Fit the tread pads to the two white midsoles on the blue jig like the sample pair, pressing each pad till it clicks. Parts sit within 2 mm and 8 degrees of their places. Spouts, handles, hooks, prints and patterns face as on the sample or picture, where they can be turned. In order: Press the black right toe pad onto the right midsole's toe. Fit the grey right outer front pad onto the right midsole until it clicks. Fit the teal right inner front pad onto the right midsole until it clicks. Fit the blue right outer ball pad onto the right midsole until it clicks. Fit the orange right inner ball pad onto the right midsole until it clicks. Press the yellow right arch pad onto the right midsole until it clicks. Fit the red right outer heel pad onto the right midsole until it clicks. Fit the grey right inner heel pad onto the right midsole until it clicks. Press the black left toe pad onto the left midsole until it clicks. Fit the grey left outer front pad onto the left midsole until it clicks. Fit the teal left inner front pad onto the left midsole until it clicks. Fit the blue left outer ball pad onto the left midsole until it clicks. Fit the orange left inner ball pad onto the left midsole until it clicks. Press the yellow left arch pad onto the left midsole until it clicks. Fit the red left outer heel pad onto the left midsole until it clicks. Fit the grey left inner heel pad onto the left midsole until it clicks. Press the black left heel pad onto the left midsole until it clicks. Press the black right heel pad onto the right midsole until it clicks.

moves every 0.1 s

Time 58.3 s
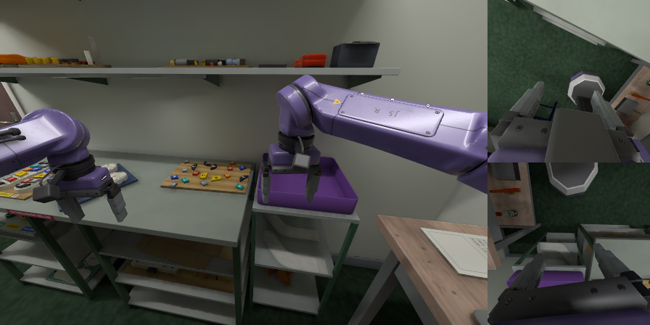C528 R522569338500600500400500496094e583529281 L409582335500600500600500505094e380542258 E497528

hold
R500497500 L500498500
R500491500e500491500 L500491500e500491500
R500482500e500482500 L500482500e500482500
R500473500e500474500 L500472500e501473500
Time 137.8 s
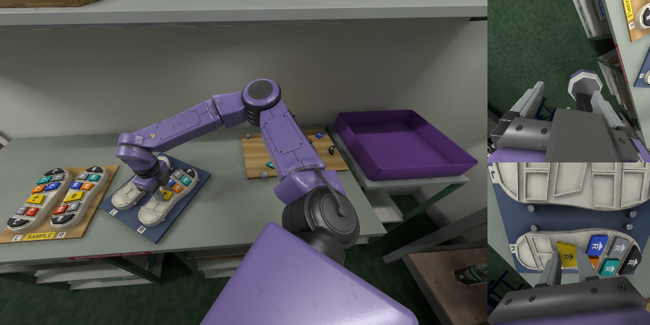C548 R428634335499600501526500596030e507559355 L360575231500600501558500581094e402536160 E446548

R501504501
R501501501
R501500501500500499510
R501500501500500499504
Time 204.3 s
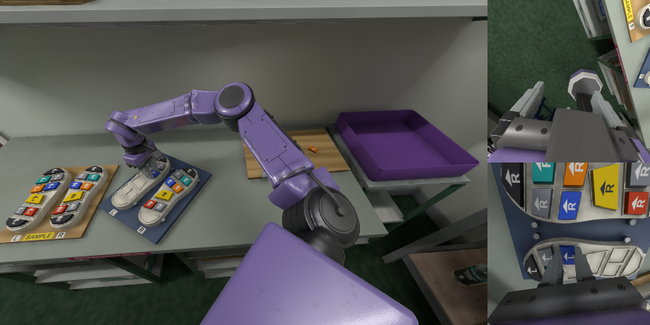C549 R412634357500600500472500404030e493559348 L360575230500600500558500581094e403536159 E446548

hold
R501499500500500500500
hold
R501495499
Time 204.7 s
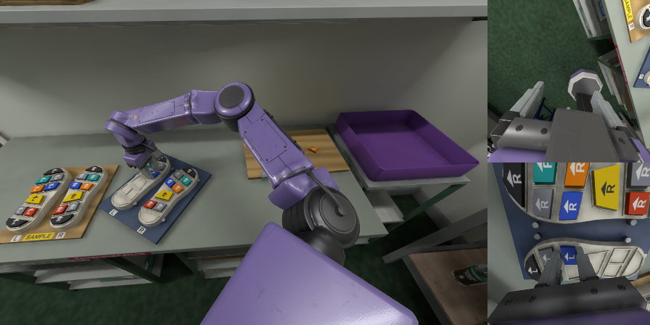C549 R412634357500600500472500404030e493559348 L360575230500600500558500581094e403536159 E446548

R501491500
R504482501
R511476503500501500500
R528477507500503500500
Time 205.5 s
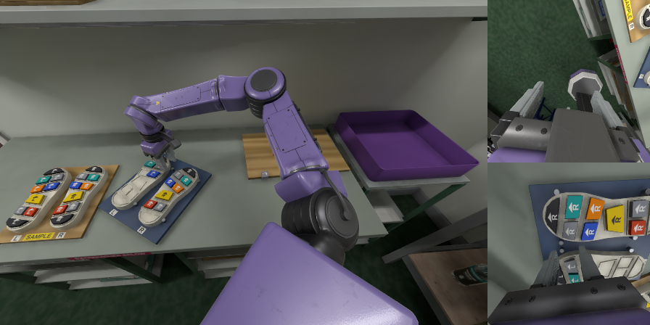C549 R431625362499600500467500406039e513553354 L360575230500600501558500581094e403536159 E446548

R586500520499508499500
R587500521500508499500
R588500521500508499500
R588500521500508499500
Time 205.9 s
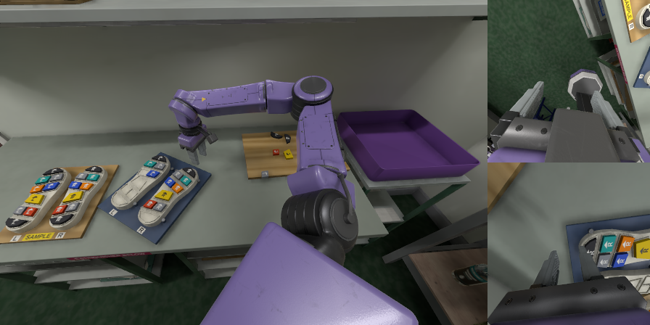C549 R459625369499600500458500409039e542560356 L360575230500600500558500581094e403535159 E446548

R587501521500508499500
R587501520500508499500
R586502520499508499500
R587502520499508499500e553562462
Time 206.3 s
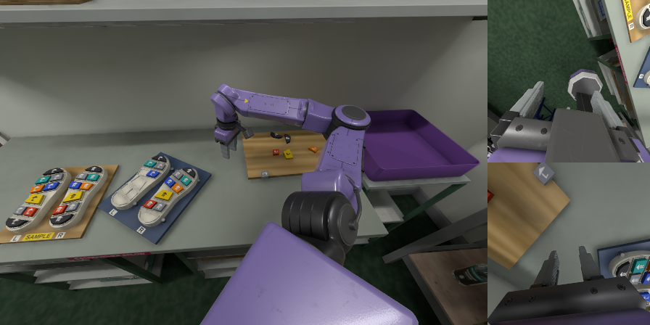C549 R486624376499600500451500413039e566577349 L360575230500600500558500581094e403535159 E446548

R587502520499508498500e547550458
R589501521500509498500e540536457
R589500521500509498500e536522458
R589500522500509498500
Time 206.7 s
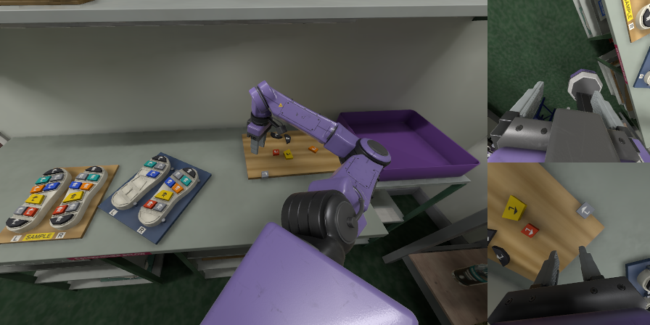C549 R514625382498600500443499418039e581592335 L360575230500600500558500581094e403536159 E446548

R589500522500508498500
R590500522500508498500
R589500522500508498500
R587501521500508499500
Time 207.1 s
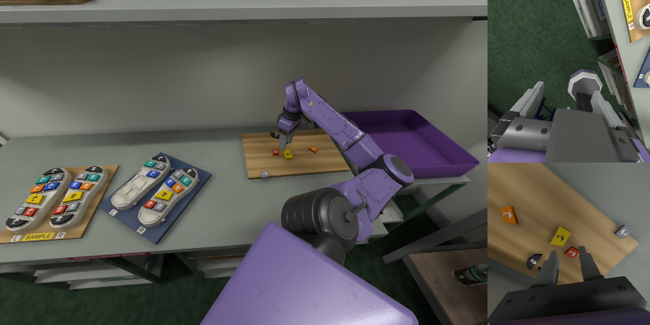C549 R542625389499600499436499423039e589594324 L360575230500600500558500581094e403536159 E446548

R583502520500508499500
R574508517500507499500
R563514515500506499500
R546519511
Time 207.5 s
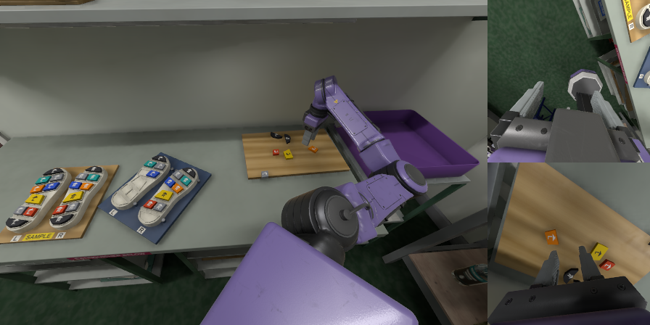C549 R566627395499600499430499429039e592593318 L360575230500600501558500581094e402536159 E446548

R531521508501503499500
R517519504
R509516502
R503510501
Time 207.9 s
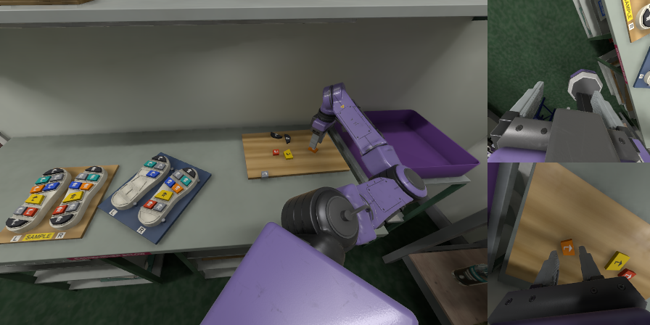C549 R574633397499600500428499430039e592595317 L360575230500600500558500581094e402536159 E446548

hold
hold
hold
hold
R501504500
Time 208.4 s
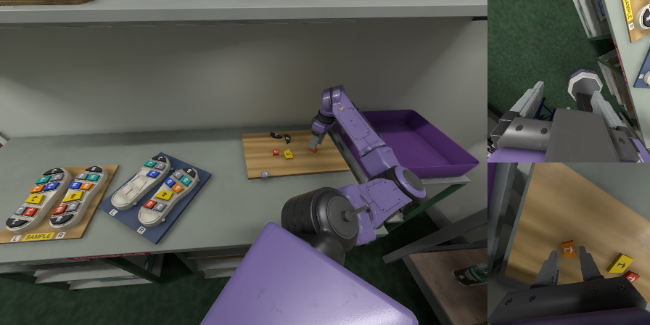C549 R574635397500600500428500430039e592596317 L360575230500600500558500581094e403536159 E446548

R501508501
R501513501
R501515501
R501512500
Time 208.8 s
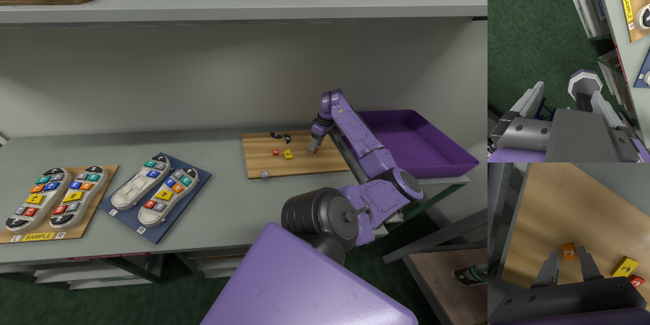C549 R575639398500600500428500430039e591598317 L360575230500600500558500581094e403536159 E446548

R501509499500500500491
R500504500
R500502500500500500470
hold
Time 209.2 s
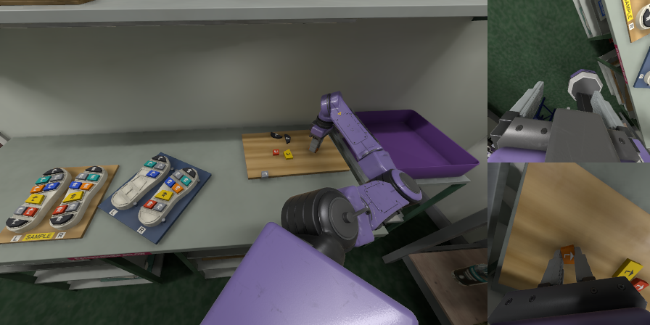C549 R575640398500600500428500430023e591599316 L360575230500600500558500581094e403536159 E446548

R499499500
R499495500
R498488500500499500500
R494474499500496500500
R486462497500491500500
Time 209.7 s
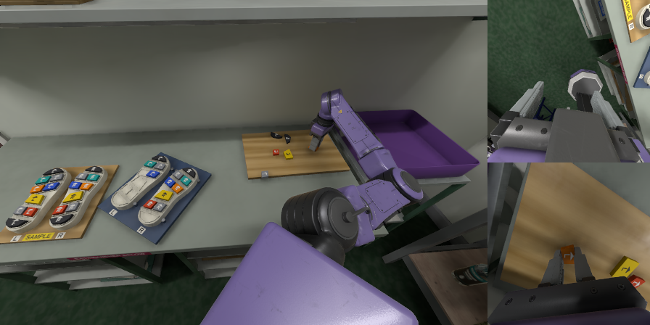C549 R574637398500600500429500430023e591597317 L360575230500600500558500581094e402536159 E446548

R469461493500481500500
R450467489500470500500
R434480485499460500500
R424490483499454500500
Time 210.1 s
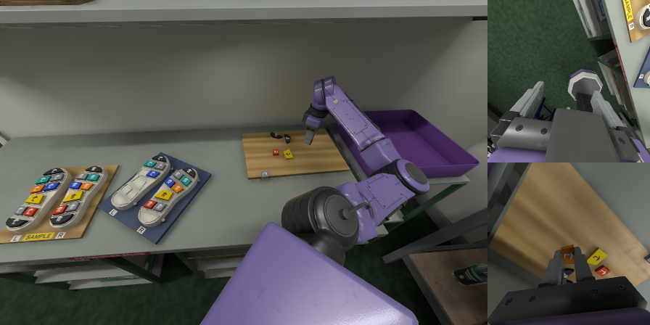C549 R561626395500600500451500413023e592592319 L360575230500600500558500581094e402536159 E446548

R420497482499452500500
R419499482500451500500
R419500482500451501500
R418500482500450501500
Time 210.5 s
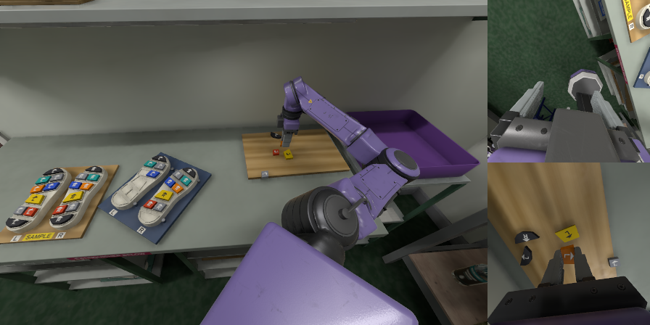C549 R536625389501600500503500400023e588589327 L360575230500600500558500581094e403535159 E446548

R418500482499450501500
R418500482500450501500
R418500482500450501500
R418500482500451501500
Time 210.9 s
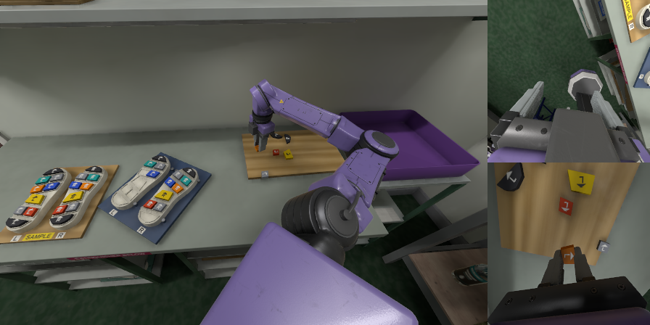C549 R509625383501600500556499417023e579584339 L360575230500600500558500581094e403535159 E446548

R419500483500451501500
R419500483500451501500
R418500483500451501500
R418500483500450501500e435472529
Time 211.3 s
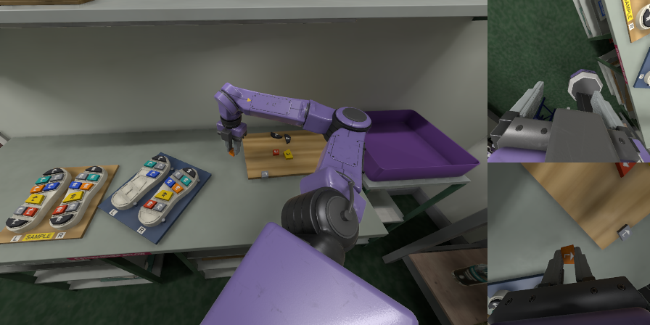C549 R487625378501600500588499452023e562574351 L360575230500600500558500581094e403536159 E446548

R417499483500450501500
R418500482500450501500
R417500482500451501500
R418500482500451501500
